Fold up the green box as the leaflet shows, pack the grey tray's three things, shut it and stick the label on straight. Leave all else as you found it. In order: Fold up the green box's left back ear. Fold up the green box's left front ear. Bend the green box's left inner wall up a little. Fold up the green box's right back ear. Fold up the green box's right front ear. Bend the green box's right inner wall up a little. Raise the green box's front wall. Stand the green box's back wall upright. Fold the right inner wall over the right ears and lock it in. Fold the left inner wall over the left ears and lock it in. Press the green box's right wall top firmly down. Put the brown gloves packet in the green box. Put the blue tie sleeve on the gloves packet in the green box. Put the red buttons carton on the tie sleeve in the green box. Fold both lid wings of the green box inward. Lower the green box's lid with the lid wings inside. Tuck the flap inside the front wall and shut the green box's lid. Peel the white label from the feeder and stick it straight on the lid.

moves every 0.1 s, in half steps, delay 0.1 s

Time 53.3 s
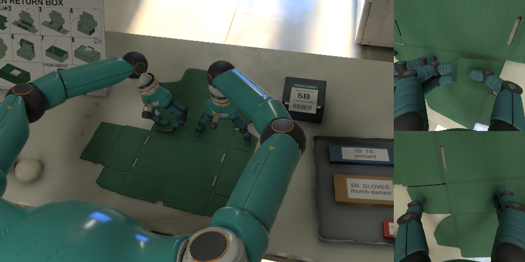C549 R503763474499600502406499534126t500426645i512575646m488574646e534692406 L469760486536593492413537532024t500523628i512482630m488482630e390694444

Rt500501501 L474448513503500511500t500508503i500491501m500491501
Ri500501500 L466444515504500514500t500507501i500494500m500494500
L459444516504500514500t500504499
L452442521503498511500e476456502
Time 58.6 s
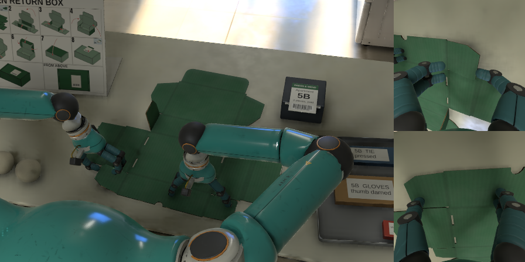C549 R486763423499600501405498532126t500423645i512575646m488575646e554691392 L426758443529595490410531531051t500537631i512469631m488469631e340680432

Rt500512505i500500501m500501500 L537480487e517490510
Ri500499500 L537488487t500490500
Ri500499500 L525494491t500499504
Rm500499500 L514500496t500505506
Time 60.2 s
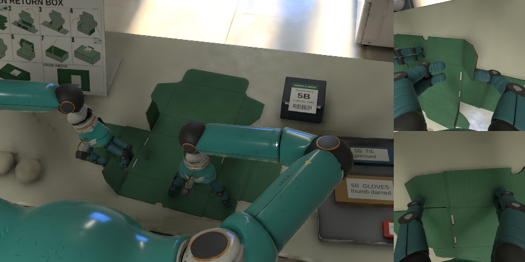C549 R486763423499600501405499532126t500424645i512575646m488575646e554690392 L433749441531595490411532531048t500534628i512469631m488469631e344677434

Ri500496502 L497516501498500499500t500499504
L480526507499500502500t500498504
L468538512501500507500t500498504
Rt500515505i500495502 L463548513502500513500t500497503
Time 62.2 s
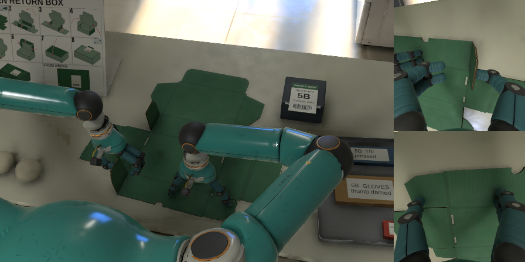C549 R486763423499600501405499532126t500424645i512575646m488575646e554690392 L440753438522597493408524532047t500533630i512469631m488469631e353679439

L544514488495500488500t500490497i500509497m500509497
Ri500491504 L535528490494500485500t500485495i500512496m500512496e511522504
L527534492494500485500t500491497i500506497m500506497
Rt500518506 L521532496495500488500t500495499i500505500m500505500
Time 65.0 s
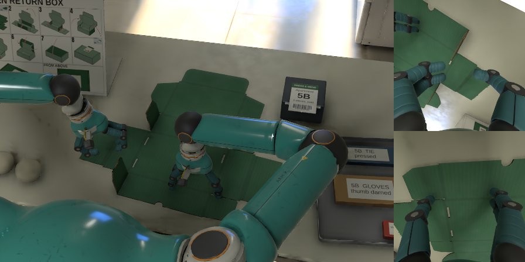C549 R484759429499600500405500533107t500442651i512565649m488568648e552689394 L427741447524597505405524480046t500533630i512469631m488469631e343672432

R466496584t500484495i500508497m500505498 L438504545500410500500
R464498585 L441506545500414500500
R464500585m500502499e435498539 L441510543503418499500
R465500583503500499500 L450524536502430501500
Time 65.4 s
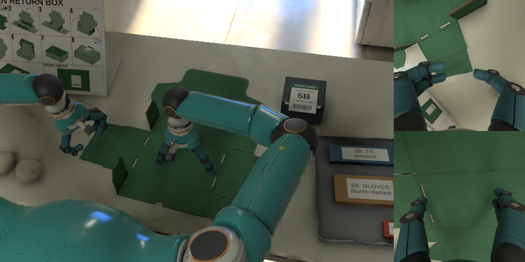C549 R476758447499600499405500533126t500427646i512573647m488573647e539690403 L413742457516597519438525425046t500533630i512469631m488469631e335669426

R467504580t500499499 L465540526500446500500
R476518560 L480558516500468500500
R487532536 L492572507500486500500
R496536516 L497574501e509526512
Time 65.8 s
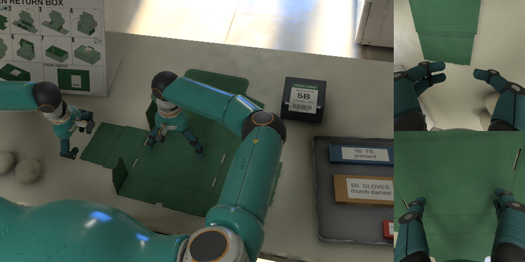C549 R469760462500600499405500533126t500425645i512574646m488574646e524691410 L406752463509597523467525409046t500533630i512469631m488469631e333673426

R498532503 L500566500
R500528500 L500548500
R501534498 L499534502
R501536498t500501501 L501520503
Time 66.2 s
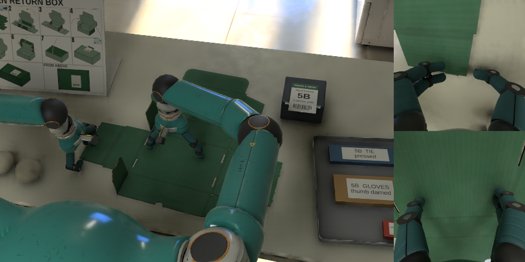C549 R469763463498600501405498532126t500424645i512574646m488574647e522693410 L406764462509597524468525409046t500533630i512469631m488469631e335678428

hold
Rt500503502 Lt500500501
Ri500502500
Rt500504502 L502506505
L502506513
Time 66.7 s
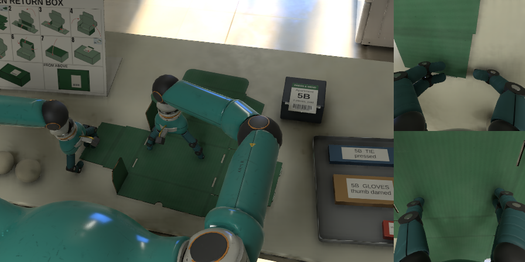C549 R469763463498600501405498532126t500423645i512573647m488573647e522694410 L406765462508597523468525409046t500532629i512469631m488469631e336679429

Rt500504502i500502500 L506506522
Rt500505502 L506506526
Ri500502500 L506504526
L506504526
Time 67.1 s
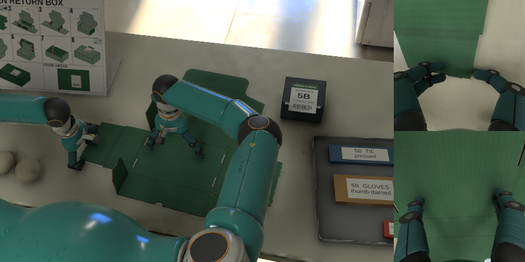C549 R469763463498600501405498532126t500423645i512573647m488574647e522694410 L407765465508597523468524408046t500532629i512469631m488469631e337680430

Rt500505502 L508504527
L506504522508500498500t500497501
Rt500506502 L504504514512500495500t500495501
L501504510513498493500t500493501
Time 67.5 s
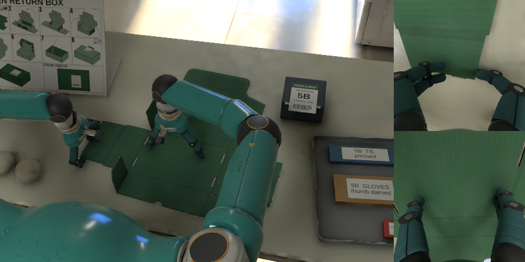C549 R469763464499600501406498533126t500423645i512576646m488575646e522694411 L408765468508597524468525409051t500537629i512469631m488469631e338680430

Ri500499500 L503504511512498495500t500492501
Rt500507503 L503504511509500496500t500492501
Ri500498500 Lt500491501
Rm500498501 Lt500491500
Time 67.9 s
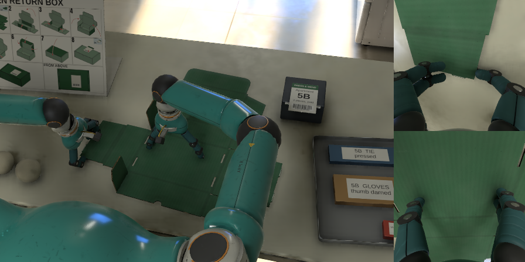C549 R469763464499600501406498534126t500423645i512576646m488575646e522694411 L407764468511595530469532410050t500536630i512469631m488469631e336680429

Ri500497501 Lt500491500
Rt500508503 Lt500491499
Rt500508504 L507506513507500499500t500491499
Ri500496502m500497501 L507504513t500491498
L507502513508502498500t500490498
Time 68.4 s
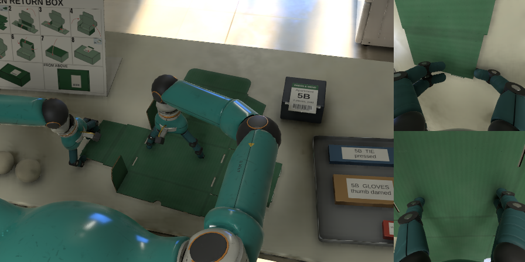C549 R469763464499600502406499534126t500424645i512576646m488575646e522693411 L407764468511595531468532411048t500534631i512469631m488469631e336680429

Rt500508503 L507500513510504499500
Rt500509503i500495502 L507498513511502501500
Rm500497502 L507494513511500501500
Ri500494503m500496502 L508490511511500501500
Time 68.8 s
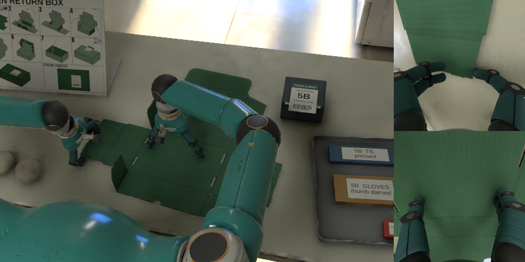C549 R469763464499600502406499535126t500424645i512576646m488575646e522693411 L407763468510593534466536413047t500533631i512469631m488469631e336680429

L508486509510500503500
hold
Rt500509503i500493503
hold
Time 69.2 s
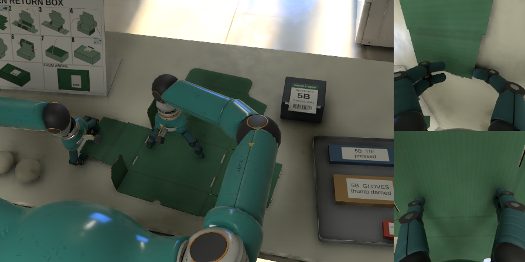C549 R469763464499600502406499535126t500424645i512576646m488575646e522693411 L407762468508592539465539415046t500532631i512469631m488469631e336680429

Rt500510503m500495502
Ri500492503 L508496511503500499500
Rt500510504 L510490510508502502500
L514480512516504504500
Rt500511504i500491503m500495502 L516474512518504508500e515492511
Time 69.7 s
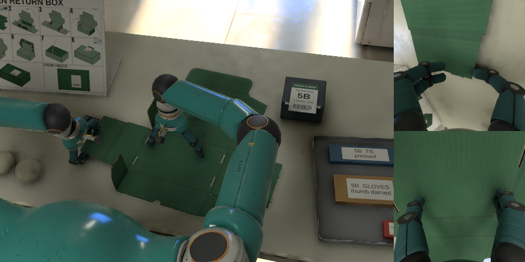C549 R469763464499600502406498535126t500424645i512575646m488575646e522693411 L408761468506591542464541416046t500532631i512469631m488469631e336680429

Rm500495502 L520468509521504512500e525492516
L523460508520502514500e530492519
R500536488t500512504i500491503 L524456507515502513500t500493498
Rt500512505 L528454504509502508500
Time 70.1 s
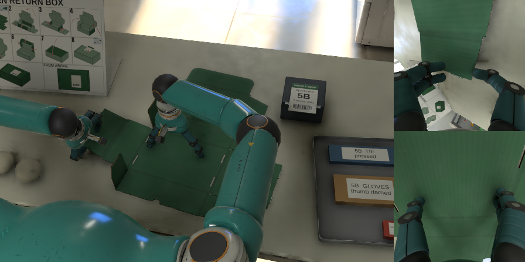C549 R469763464499600502407498536126t500424645i512575646m488575646e522693411 L410753468499585553457547423046t500532631i512469631m488469631e340678432

L531452502505500503500
Ri500490503m500494502 L537450500t500493499
Rt500513504 L540452498
Rt500513504 L546454496
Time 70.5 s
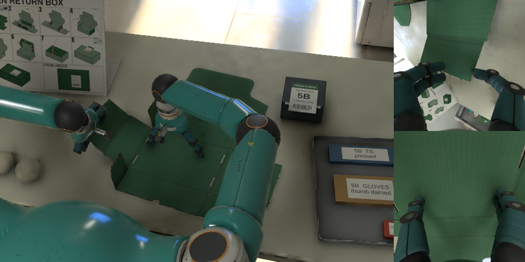C549 R469763464499600502407499536126t500424645i512575646m488574646e522693411 L416743466496583555455548425046t500532631i512469631m488469631e346675435

Ri500490504 L549458495
Ri500489504 L550464493e543482517
L547472494e544482516
Rt500513505 L531484502
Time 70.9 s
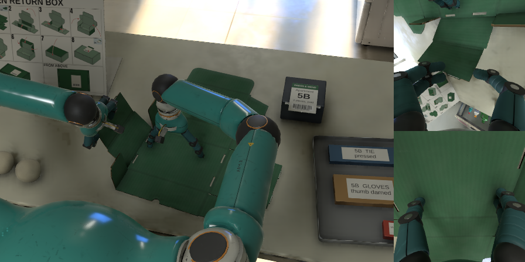C549 R469763464499600502407499535126t500424645i512575646m488575646e522693411 L425735463496583555455548424047t500533631i512469631m488469631e353672438

Ri500488505m500493503
Rt500514505
hold
L500502512
Ri500487504 L479516520503502499500
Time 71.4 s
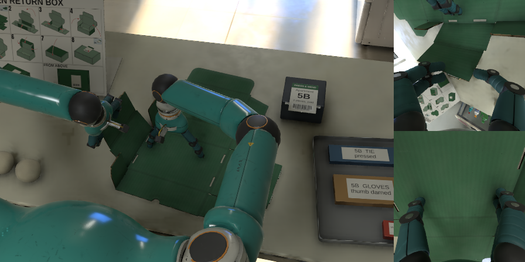C549 R469763464499600502406499535126t500424645i512575646m488574647e522693411 L427734462496583555455548424047t500533631i512469631m488469631e357671439

L457534528503504499500
L451546530498502499500
L454548525496500500500
L462536506489496503500
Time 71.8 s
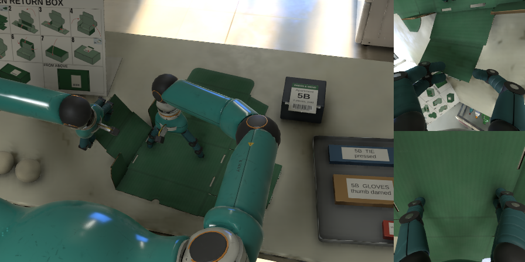C549 R469763464499600502406498535126t500424645i512575646m488574647e522693411 L419740465497584555454547425045t500531631i512469631m488469631e349673436

L469516490483494509500t500495499
Rt500515504i500487504 L482476487477492512500t500501499
L494444494474492510500t500505500
Ri500486505m500493503 L501456498483496506500t500506500
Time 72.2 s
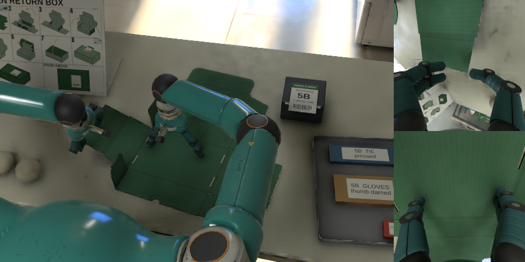C549 R469763464499600502406498535126t500424645i512575646m488574647e522693411 L412742464490589544455536418040t500526630i512469631m488469631e346673434

Rt500515505 L502486501494498503500
hold
hold
R500492488t500514502i500487501m500489500 L515502513496516503500t500504504i500493508m500493508e507492504
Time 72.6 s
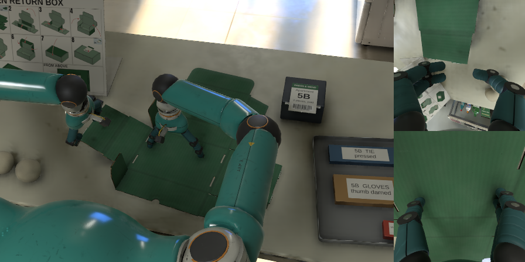C549 R469763464499600502406498535126t500424645i512575646m488574647e522693410 L412736463487592537456528414046t500532630i512469631m488469631e347670435

R500448488t500515501i500486500m500487500 L532502525494532503500t500509512i500489515m500489515
R501416498 L538500526492536502500t500520515i500482514m500482514
R505414498500498500500t500504498i500493498m500492498 L536502522491536504500t500525511i500476509m500476509
R516436500501500503500t500504499i500490499m500490499e518460496 L536502522493538505500t500529505i500472503m500472503
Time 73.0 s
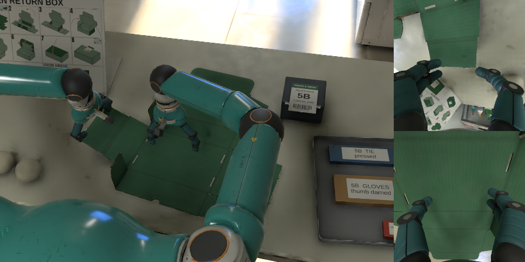C549 R469753463499600500406499533105t500439646i512560647m488561647e523688411 L418736467492593535440523423067t500541640i512457644m488457644e350669436

R530460501t500505500i500489500m500489500 L536502525492538502500t500521502i500477501m500477501
R541480500503500504500t500507500i500488500m500488500 L538502526492536502500t500515500i500485499m500485499
R550492501503502506500t500508500i500488495m500488496 L537502523491536504500t500508499
R555502501503502506500t500508500i500488491m500488492 L537504523493536505500
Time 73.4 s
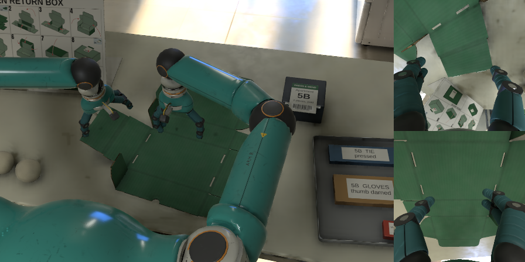C549 R475742463497600502406497533088t500444646i512549647m488550647e529682409 L426737472498595530420517442126t500571646i512428647m488428647e355670438

R553506500503502506500t500508500i500487485m500487486 L536504525494536503500
R550506501503502506500t500508497i500493491m500490488 L536502525492536502500e535500511
R550504501503500506500t500509493i500496493m500496493 L536502525491536504500
R551504499504500505500t500509490i500498497m500498496 L536502525493538505500
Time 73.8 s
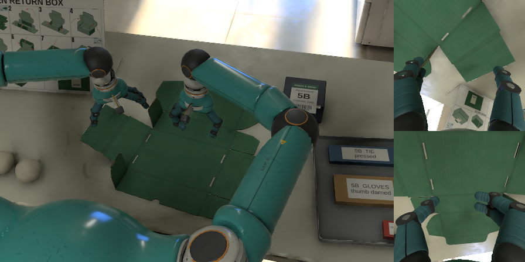C549 R486743464492600505407491534062t500454645i512533634m488533634e540683403 L435737478503597524407511465126t500575645i512426646m488426646e362671441

R550506501504502505500t500510487 L536504525494538503500
R550504501503502506500t500511494i500497499m500497498 L536502525492536502500
R550504501503502506500t500513499i500490497m500490497 L537502523491536504500
R550504501503502506500t500498501i500500499m500501500 L537502523493536505500
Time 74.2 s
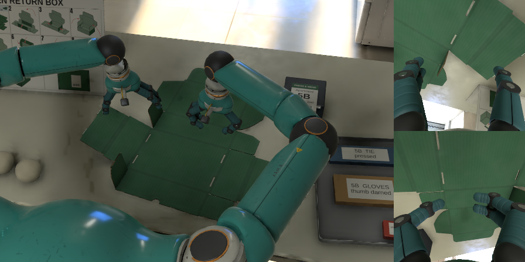C549 R498743464488599508407486535047t500467633i512531631m488531630e548684398 L443737483505599516401507492126t500575645i512426646m488426646e372673443

R550504501503502506500t500498497i500501500m500501501 L538502526494536503500
R551504499504502505500t500496495i500505501m500505501 L538502526494538503500
R553506500504500505500i500503501e525498475 L537506523494538503500
R552510502503500506500m500502500 L532516520494532503500
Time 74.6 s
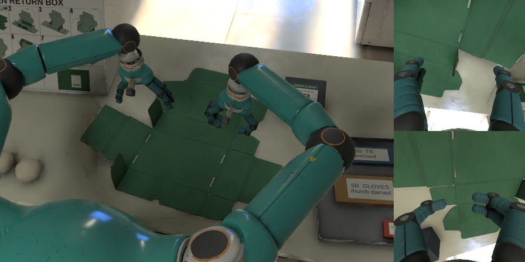C549 R510744464483598512409480535044t500468630i512530630m488530630e556685390 L452738489506600508403504524126t500575645i512426646m488426646e388677445

R547516501503502506500 L525530516495524502500
R538528498 L513550510497512501500
R530536501502502501500 L505564503500504500500
R519552499502500501500 L500574500
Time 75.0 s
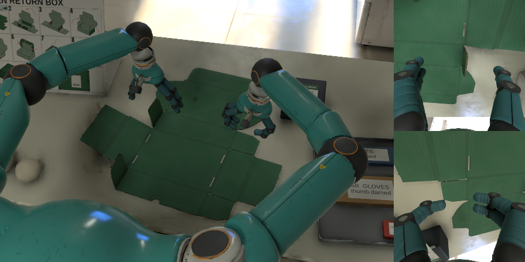C549 R519747464480597514410476536046t500468629i512531631m488531630e559687387 L457744492505600503407504538126t500575645i512426646m488426646e395681444

R510560499 L500576500e505534498
R504564497 L500568500
R501560498 L500554500
R500544500e496516503 L498542499
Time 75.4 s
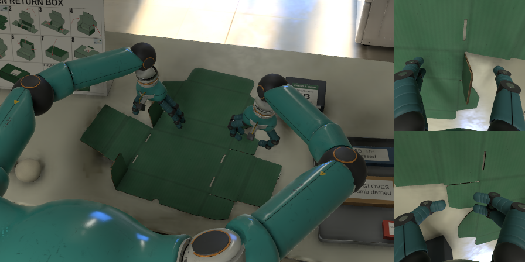C549 R522760464479597514410476536046t500468629i512531631m488531630e559693386 L457760492505600503408503538126t500575645i512426646m488426646e396689444

R498530499e496508503 L498532499
R499516502 L496530500t500498501
Rt500499501 Lt500497501
Lt500497502
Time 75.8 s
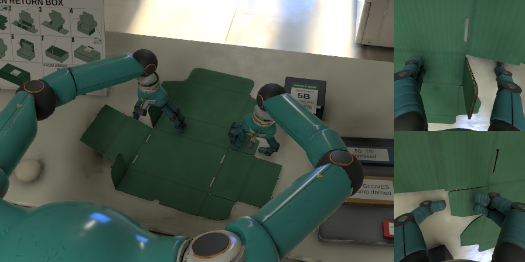C549 R522765464480597515410476536045t500469628i512531631m488531630e558695386 L457763492505600505408503538126t500577644i512426646m488426646e398691443

Rt500499502 L496530500t500496502i500501501
R496514503
R492514507t500498502 Lm500501501
R485512510t500498503 Lt500495502i500502501
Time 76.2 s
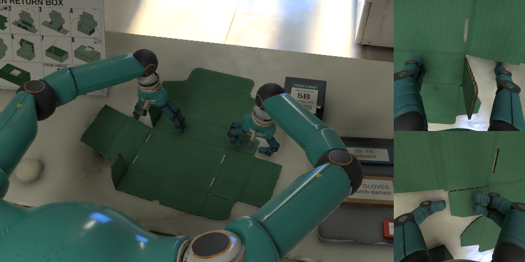C549 R522766464481597514410477536045t500468628i512531631m488531630e558695387 L457763492505600505408503538126t500577645i512425646m488426646e398691443

R480512512
R480512512503500504500
R477512512t500500503 Lt500494502i500503501
R476512514t500502503 Lt500494503
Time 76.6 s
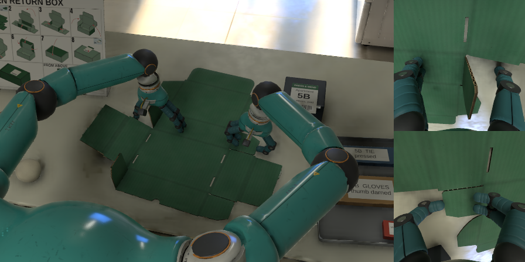C549 R520765465482597515410477536049t500465629i512531631m488531630e557695388 L457763492505600505408503538126t500577645i512425646m488426647e398691443

R477514512t500505502 Lt500493503
Rt500507502 Li500503502
R485514506502498508500t500509501 L498532499t500493503
R487512507503498511500t500510501 Lt500493503
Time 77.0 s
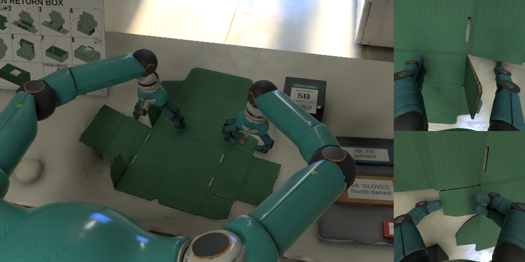C549 R518765466482597515410478536052t500462630i512531631m488531630e556695389 L457763492505600505408503538126t500577645i512426646m488427647e397691443

R487512507503498511500t500511500 L498532499t500493503
R487510507505498512500t500512500 Lm500500499
R485508506505498512500t500512499 Lt500492503
R485508506503498511500t500512499
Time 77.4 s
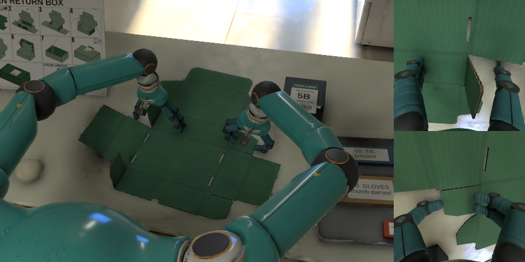C549 R518764467478596517410474535050t500464631i512531631m488531630e557696388 L457763492505600504408503538126t500576645i512426647m488427647e397691443

R483506506501498510500t500512499
R485502506501498510500 Li500501500m500499500
R487500507t500510498
R487496507
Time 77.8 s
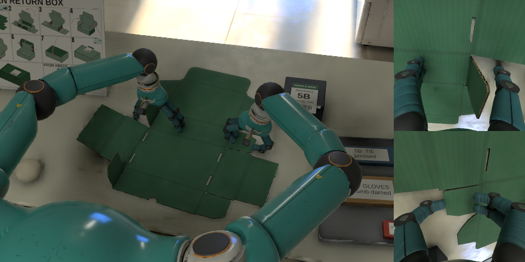C549 R518764467474595518411469535046t500468631i512531631m488531630e558697387 L457763492505600504407503538126t500575646i512427647m488426646e397691444

R484484507t500509497
R482474508
R481470510t500508497 Li500499500
R481470510t500507498 Lt500492503
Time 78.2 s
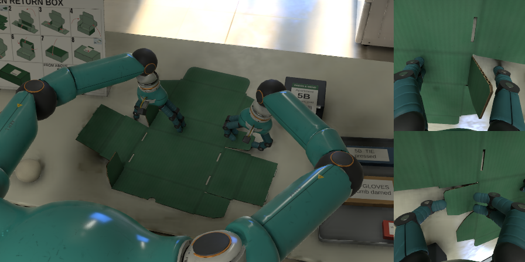C549 R517761467473595518412468534044t500469631i512531631m488531630e558695386 L457763492505600504407503538126t500575645i512427647m488426646e397691444

R478472511t500506498
R475476511t500504499
R473480512t500503500
R474484513t500501501
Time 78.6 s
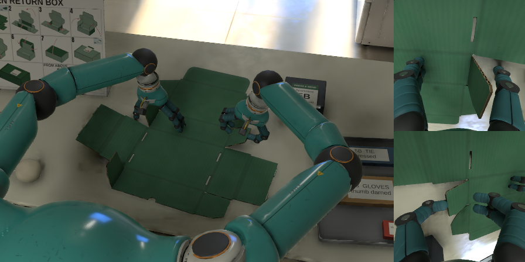C549 R515754468473594518412468534042t500472628i512531631m488531630e558693388 L457763492504600504407503538126t500575646i512427647m488426646e397691443

R483494509e493492508
R490502506t500499502e498494503
Rt500498502 Lt500493502
Rt500497502
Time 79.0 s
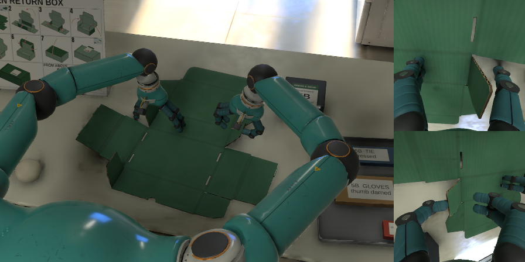C549 R511751469472594519412467534041t500473628i512531631m488531630e556691389 L457763492504600504407502538126t500575646i512427647m488426646e397691444

Rt500497502 Li500499499
Rt500497502 Li500499500
Rt500498502
hold
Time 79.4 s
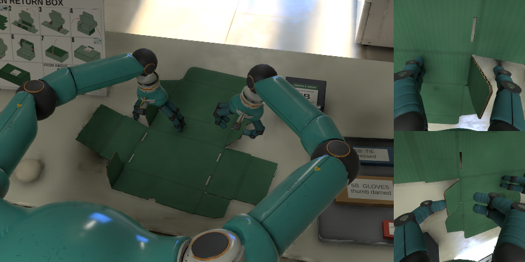C549 R511751469472594519412467534045t500469629i512531631m488531630e557691389 L457763492504600504407502538126t500575645i512426646m488426646e397691444

Lt500493503i500499500
Rt500500502
R495508504500500500500
R503514502499500497500 Li500498499
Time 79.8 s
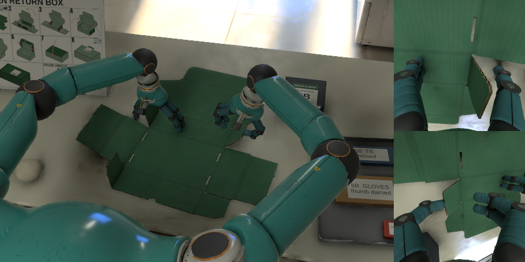C549 R511751469472594519412467534047t500467630i512531631m488531630e557691389 L457763492505600504407503538126t500575645i512426647m488426646e397691444

R512522500498498495500t500502501
R523534497496498491500
R532544493493500487500
R529550493494500490500t500502500
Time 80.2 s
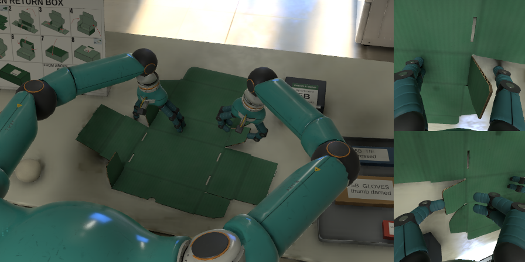C549 R515755468477596517410472534047t500467631i512531631m488531630e557691389 L457763492504600504407502538126t500575645i512426646m488426646e397691444

R519550495t500501499
R507538499t500500498
R498522503 Lm500501501
R485510510 Lt500492503i500500501
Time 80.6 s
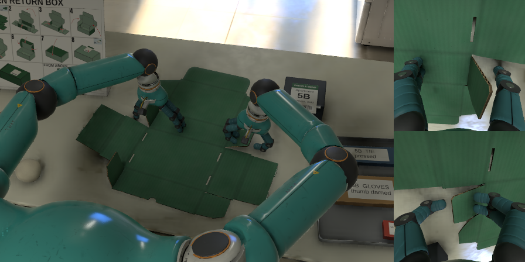C549 R519764466481597515409477535045t500468631i512531631m488531630e556695389 L457763492504600505407502538126t500575645i512425646m488425646e398691444

R473504515 Lm500502501
R472498517 Li500501501
R480492512
R483480509
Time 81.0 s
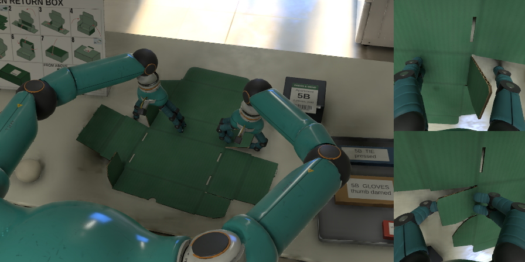C549 R514765468481597515409477535046t500468629i512531631m488531630e554696392 L457763492504600505407502538126t500575645i512424646m488425646e398691444

R482470511e492480509 Li500502501
R476464514500500500500e489476515 Lm500502501
R469464519e483480518 Li500503501
R461474520 Lt500491504m500503501
